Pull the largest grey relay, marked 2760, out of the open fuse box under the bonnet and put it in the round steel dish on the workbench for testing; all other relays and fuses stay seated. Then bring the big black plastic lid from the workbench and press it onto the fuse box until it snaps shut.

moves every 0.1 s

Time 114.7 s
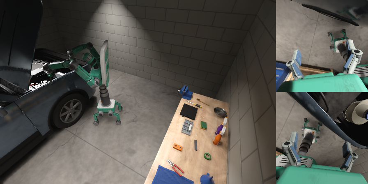C540 R233771742500600500499500600116e294711802 L208764624500600500499500600116e294707627

R501499500 L501499500
B504503494
B513512480
L500499500 B524523463
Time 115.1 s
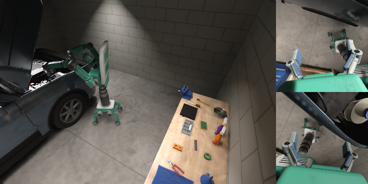C540 R232771745500600499503501600116e294711801 L202763628500600500503500600116e289707627

B533532449
B538536442
B538535442
B533529450
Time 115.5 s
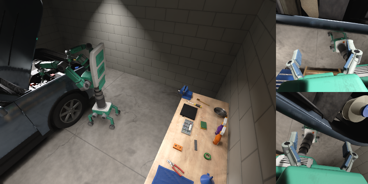C540 R223771746500600500520500598116e294711793 L174765635501600501520499598116e261707622

B523520464
B511509482
B507505488
B514511478
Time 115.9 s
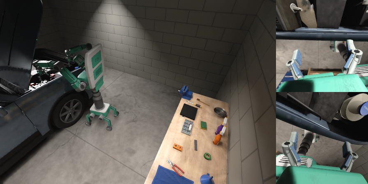C540 R222771750500600500526500597116e296711792 L166763644500600500526500597116e249707624

B525523461
B534532447
R494499491 B538536441
B537535443
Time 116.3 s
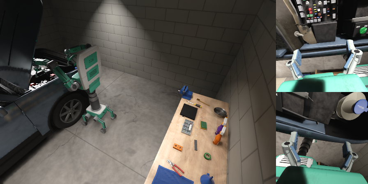C540 R214771756500600500541500591116e294711786 L142764660501600500541500591116e224707626

B531528451
B522518466
B510506484
hold
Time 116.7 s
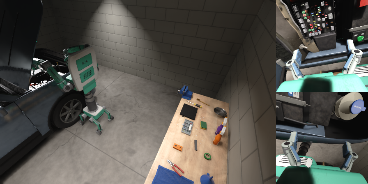C540 R210771758501600500549499587116e295711782 L130765669501600500549499587116e207707631

hold
hold
hold
hold
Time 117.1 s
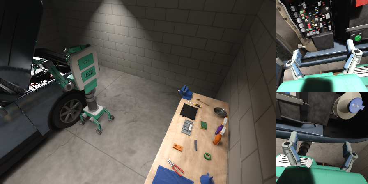C540 R213771761500600500549501587116e295711783 L133764671500600500549500587116e208707631

hold
hold
hold
hold
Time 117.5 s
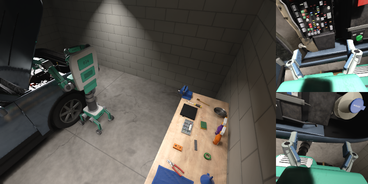C540 R212771760500600500549500587116e294711782 L132764670500600500548500587116e208707630

L501502504500494500495 B500500500
L500507508500487500484
L498513512500481500500
L496516515500475500473
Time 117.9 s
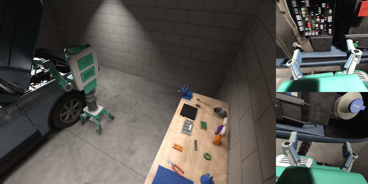C540 R212771760500600500549500587116e294711782 L131768673501600500533500595115e207709634

L497517517500473500500
L497517517500473501481
L497518516500473501500
L497518516500472500489
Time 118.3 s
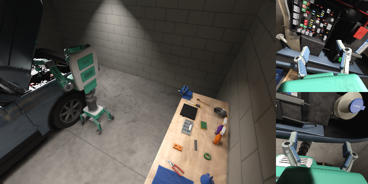C540 R212771760500600500549500587116e294711782 L129776681500600500491500600078e206713644

L497518517500473500500
L497517516500473501489
L497518515500473501500
L497519514500473500492
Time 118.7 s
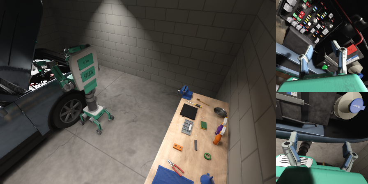C540 R212771760500600500549500587116e295711782 L127786689500600500447501585051e205719653

L495522512501474500500
L494525509501475501496
L493530504500477501500
L493532501500479500497e485517505
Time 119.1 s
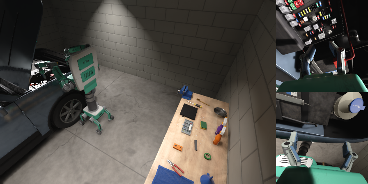C540 R212771760500600500549500587116e295711782 L124798693500600500420500560040e202726659

L494527500500484500500e485514501
L496519499500489500500
L499509499500494501500
hold
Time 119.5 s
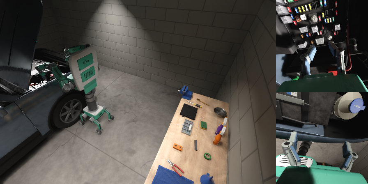C540 R212771760500600500549500587116e295711782 L122806693500600499412500548040e199729660

hold
hold
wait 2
L501498498
L501497497
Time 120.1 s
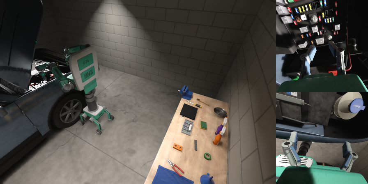C540 R212771760500600500549500587116e295711782 L122805693500600499412500548040e199729660

hold
L501498499
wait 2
L502502498
L502506497501500499500
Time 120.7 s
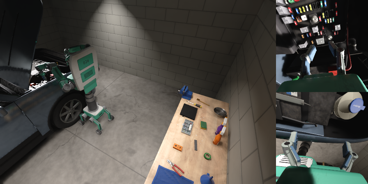C540 R212771760500600500549500587116e295711782 L123806692500600499412500548040e199729660

L503511497501501499500
L503514496
L502512497
L502509498
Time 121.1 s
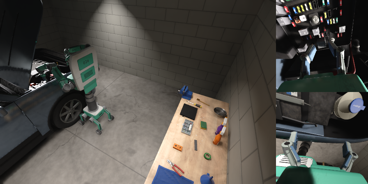C540 R212771760500600500549500587116e295711782 L123811691501600500413500549040e198730660

L501508499
L501508499
L501506499
L501504499
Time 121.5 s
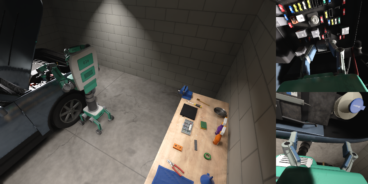C540 R212771760500600500549500587116e295711782 L123815691501600500413500549040e197731661

hold
hold
L501498499500500500460
hold
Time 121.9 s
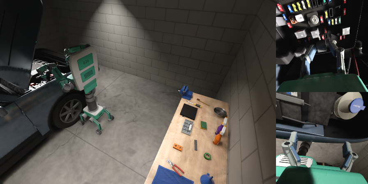C540 R212771760500600500549500587116e295711782 L123816691501600500413500549040e197731661

hold
hold
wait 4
L500497499
L500495499
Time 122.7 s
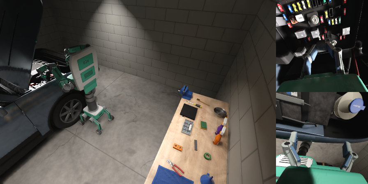C540 R212771760500600500549500587116e295711782 L123816691501600500413501549026e197731661

L500491499
L501487499
L501483499
L501479499
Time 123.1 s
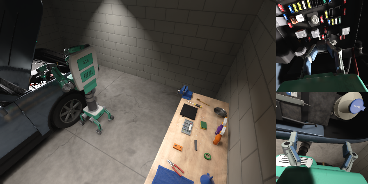C540 R212771760500600500549500587116e295711782 L123815691502600500413502549026e198731660

L501473499
L501472499
L502478500
L500474500500502500500
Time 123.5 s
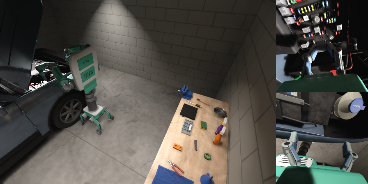C540 R213771760500600500549500587116e295710782 L123805691500600500413500549026e199728659

R500499499 L501463499500508500500
L502455498500515500500
L503454498500518500500
L505457498500519499500
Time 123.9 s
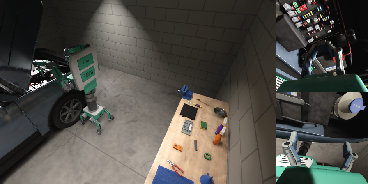C540 R212771760500600500549500587116e295710782 L124785691500600500426500567026e201723655

L511463497500519499500
L517470496500519500500
L523477495500519500500
L527483494500519500500
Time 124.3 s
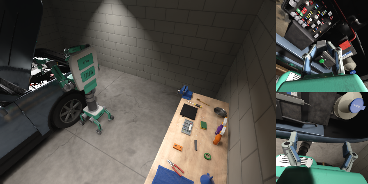C540 R212771760500600500549500587116e295710782 L130774690500600500445500584026e206716651

L531489494500518500500
L534492493500518500500
L536493493500519500500
L537494493500519500500
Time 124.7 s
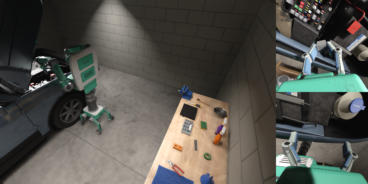C540 R212771760500600500549500587116e294711782 L147770687499600501475499597026e219707645

L536494493500518500500
L534493493500517499500
L529494494500515499500
L521496495500511500500
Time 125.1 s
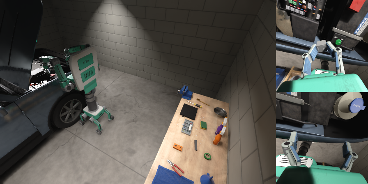C540 R213771760500600500549500587116e294711782 L160768685499600501499499600026e230701638

L511498497
hold
L500499499500500499500
hold
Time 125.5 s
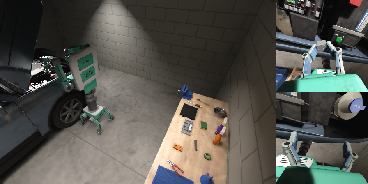C540 R212771760500600500549500587116e294711782 L162768684500600501502499600026e232700637

hold
L501498499 B495499507
B486498518
B476497530
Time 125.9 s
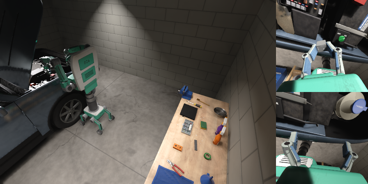C540 R212771756500600500545500589116e294711781 L164769679501600500498500600026e235700635

L504497497500500501500 B467496542
B459494552
B453492561
B448491568
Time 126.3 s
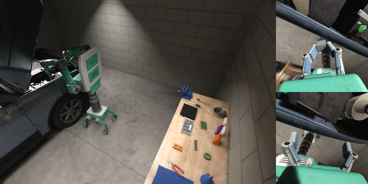C540 R217771735500600500530500595116e294711775 L183768651500600500481500598026e258700621

B444490573
B442490575
B441490576
B443490574
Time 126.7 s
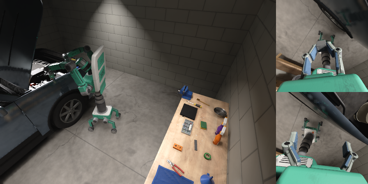C540 R230771709500600500507500600116e294711766 L215768619500600501459499591026e294700608

L501498502 B446491570
B451492564
B458493555
B466495545
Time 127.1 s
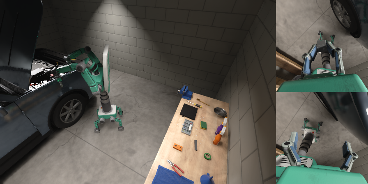C540 R243771692500600500489500599116e297711758 L246768600499600500443499582026e327700603

B474497534
B483498522
B492499510
B495502508
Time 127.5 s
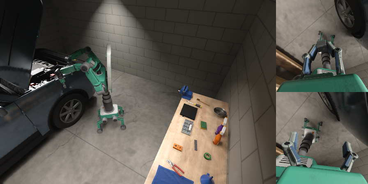C540 R248771687500600500483500599116e298711755 L256768596500600500439500579026e339700603

B490507516
B480513528
B471518541
B463522552
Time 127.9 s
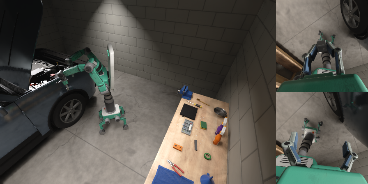C540 R257771672500600499473501596116e300710746 L274768582500600499431500572026e354700598

B456525561
B452527567
B449527572
B446528575
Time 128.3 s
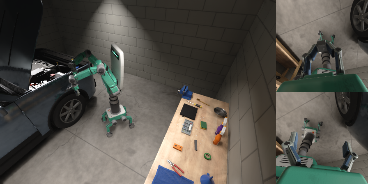C540 R282771640500600500454500589116e307710724 L317768556500600500417500556026e390700589

B446528575
B448528573
B452526568
B456524562
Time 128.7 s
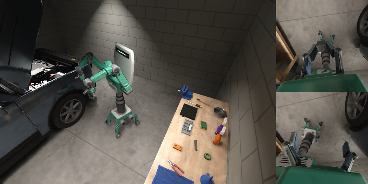C540 R314771616500600500436500577116e320711703 L366768542499600500407499537026e431700590

B463521553
B470518543
B478513531
B487508519
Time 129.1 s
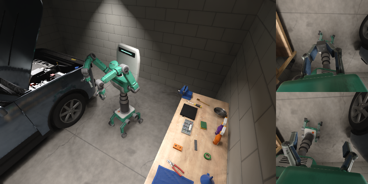C540 R334771606500600500427500569116e330711692 L394768538499600500403499526026e455700595

B496504508
B498506509
B496514519
B492524532
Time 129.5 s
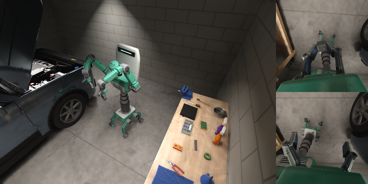C540 R337772602501600499424501565116e333711687 L401768537501600499402501522026e461700595

B488533543
B485541553
B482546562
B480549569
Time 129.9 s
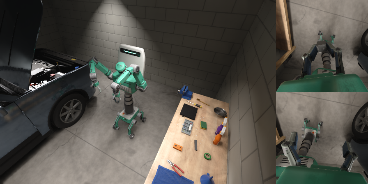C540 R365771580500600500415500553116e349710662 L437768525500600500400500507026e490700592

B479551573
B478553576
B477553575
B478552573
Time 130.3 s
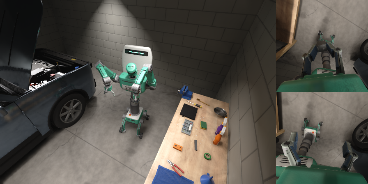C540 R415771556500600500405500530116e373710635 L499768521500600500402500482026e527700598

B480549569
B482545563
B484539555
B487532545
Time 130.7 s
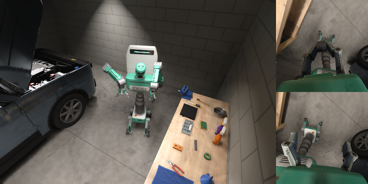C540 R454771547499600500401499512116e399711616 L543768528499600500407499464026e557700609

B491525535
B495516522
B498507510
B501505507
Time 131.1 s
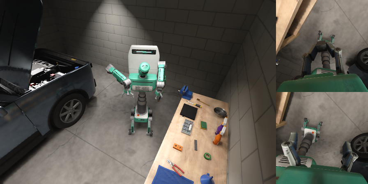C540 R466771545500600500400500507116e409711610 L556768532499600500409499459026e567700615

B504511515
B507521528
B510531541
B512540551
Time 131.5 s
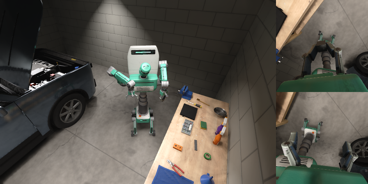C540 R478771539501600500400501499116e422711599 L569768532501600500412501452026e578700616

B513547560
B514551567
B515553572
B516555575
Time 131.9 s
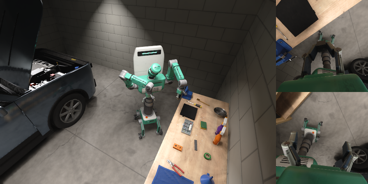C540 R528771528500600500402500479116e458710575 L618768540500600500424499435026e608700624

B516555576
B515554574
B514552571
B513548565
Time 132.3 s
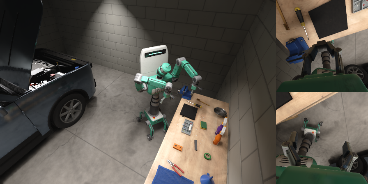C540 R585771528500600500411500455116e499710557 L669768562500600500442500418026e635700639

B512542557
B511535547
B509527536
B506518525
